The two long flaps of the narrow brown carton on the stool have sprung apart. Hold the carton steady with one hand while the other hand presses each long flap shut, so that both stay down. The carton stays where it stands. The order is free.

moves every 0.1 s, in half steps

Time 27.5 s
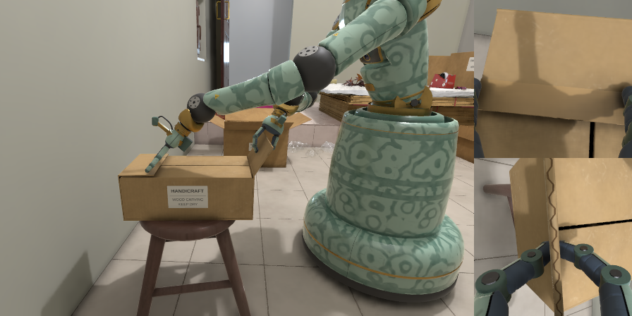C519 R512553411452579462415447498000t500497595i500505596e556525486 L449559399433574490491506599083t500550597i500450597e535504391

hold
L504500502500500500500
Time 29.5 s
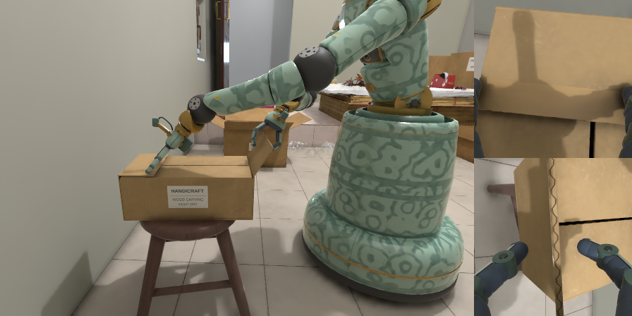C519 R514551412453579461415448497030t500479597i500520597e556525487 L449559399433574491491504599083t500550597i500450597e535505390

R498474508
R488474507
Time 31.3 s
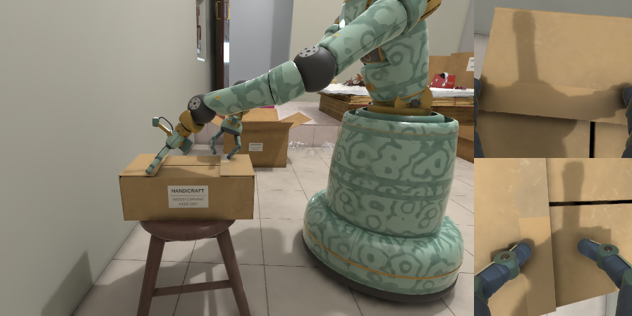C519 R489557416470587461406466497028t500481595i500520597e545514478 L449559400433574491491505599083t500550596i500450597e535505391

R500506502
Rt500497502
R500504502 L502496500
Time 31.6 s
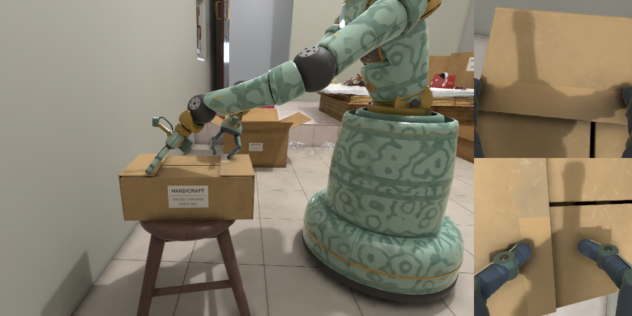C519 R488557416470587461406466497028t500481595i500520597e545514478 L449559399433574491491505599083t500550596i500450597e535505391

R502494502t500496502 L502488500
R502482502t500489502i500506500 L502474500
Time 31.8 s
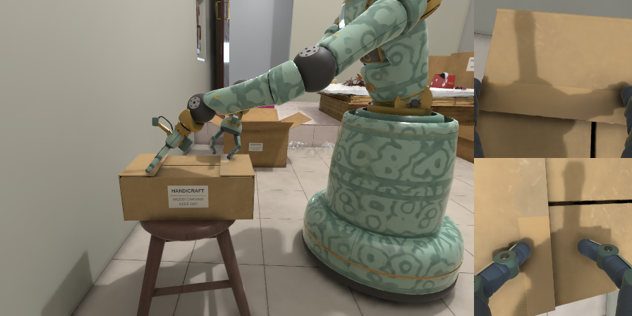C519 R488556416470587461406466497030t500479597i500520597e545514479 L449558399434574490491505599083t500549597i500450597e536504390

R502464504502500500500t500475499i500518500 L504458500500500498500t500500501
R502450508502498500500t500481499i500518500e485488515 L508448498500500496500t500501500
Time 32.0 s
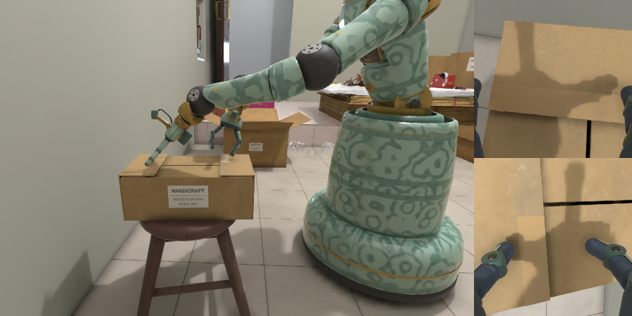C519 R488552416470588462406466497053t500465597i500529597e544514479 L449553399434575490491505599083t500549597i500450597e536503387

R505446520504498498500t500490499 L519442491502500494500
R510448535506498496500 L531444480501500488500
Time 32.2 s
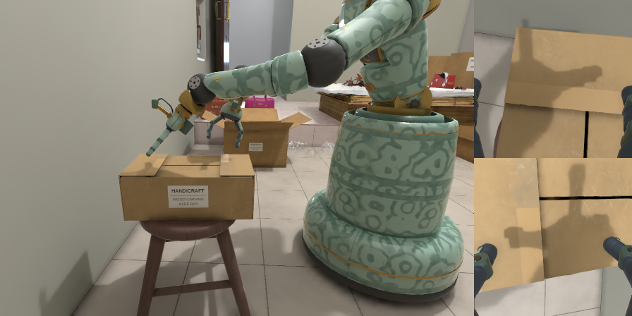C519 R489547419471588463406467495067t500460596i500537597e542512482 L451547398437577491491505599083t500549597i500450597e537502383

R513450549508498494500 L540448472503500484500e515472449
R513454557510498493500 L546452467503498484500
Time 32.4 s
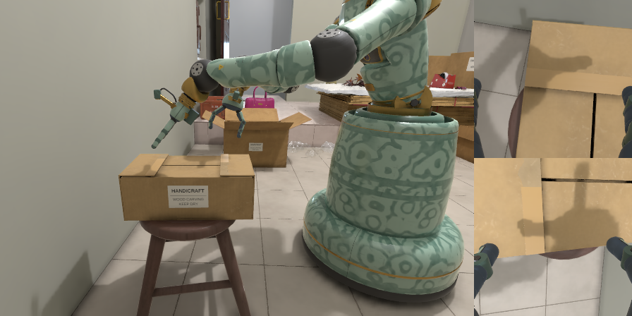C519 R490542424474590466405470493067t500460596i500538597e541512487 L456542394442581491491504600083t500550597i500450597e539499377

R513462551510498493500 L542458469503498484500
R513470543510498493500 L535466476503500484500
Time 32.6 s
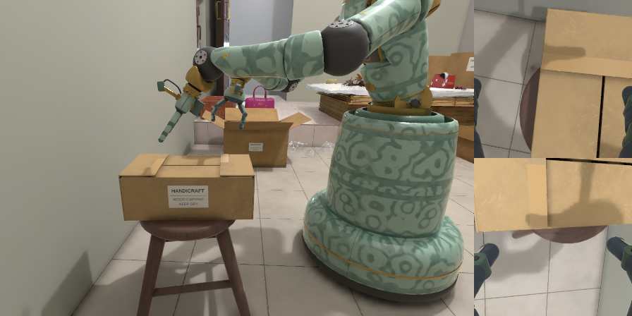C519 R492538430476592469404473492067t500460596i500538597e541512491 L460538391447584492491504600083t500550597i500450597e541496372

R510478531508498496500 L525474482501500488500
R505484520504498498500 L517480489500500492500
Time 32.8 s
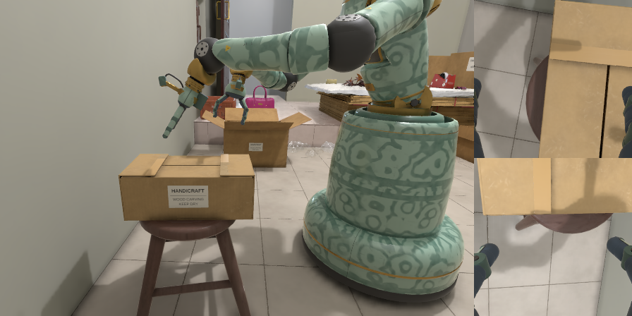C519 R492536433478593471404474490067t500460596i500538597e540512493 L462536389450586492491504600083t500550597i500450597e543494369

R503490510502498498500
hold
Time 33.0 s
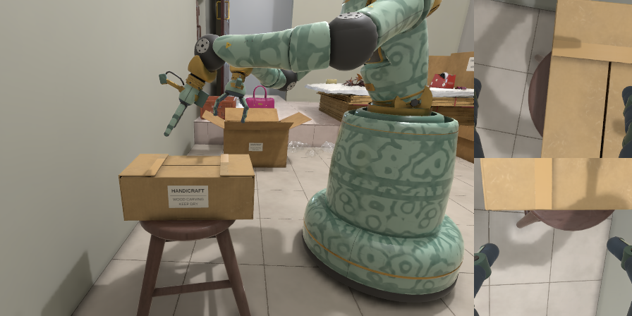C519 R493535433479594472404475489067t500460596i500538597e540511494 L463535389451587492491504600083t500550597i500450597e543494369

L502498500
hold
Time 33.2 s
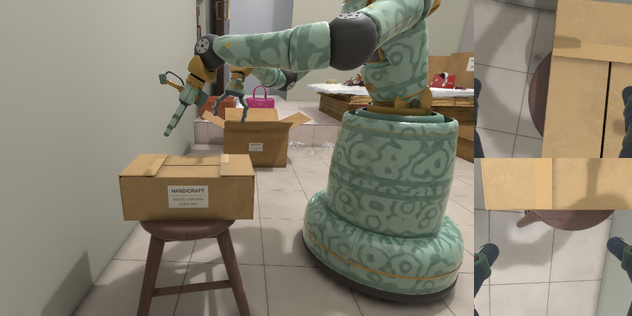C519 R493535433479594472404475489067t500460596i500538597e540511494 L463535389451587492491504600083t500550597i500450597e543494369

hold
hold
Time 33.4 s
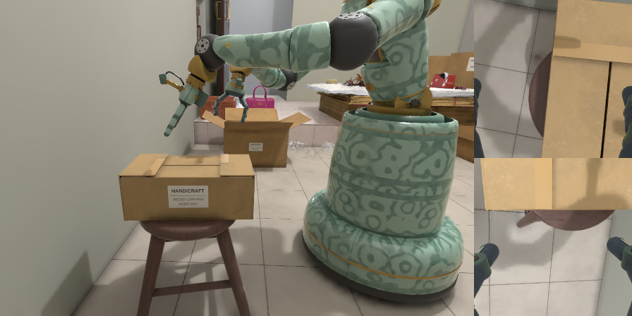C519 R493535433479594472404475489067t500460596i500538597e540511494 L463535389451587492491504600083t500550597i500450597e543494368

hold
hold
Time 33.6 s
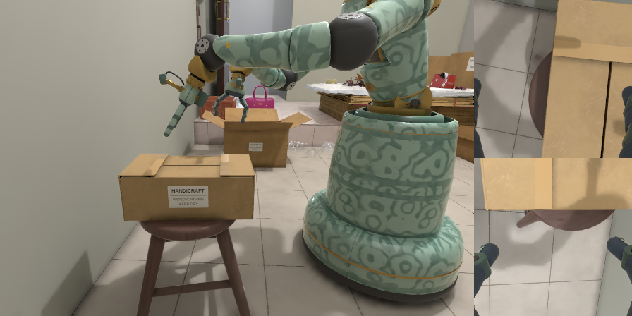C519 R493535433479594472404475489067t500460596i500538597e540511494 L463535389451587492491504600083t500550597i500450597e543494368

hold
hold
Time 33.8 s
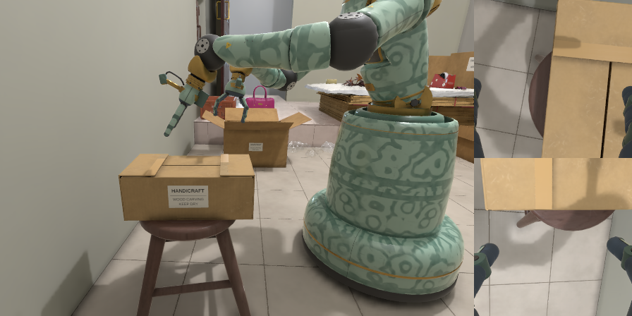C519 R493535433479594472404475489067t500460596i500538597e540511494 L463535389451587492491504600083t500550597i500450597e543494368

done
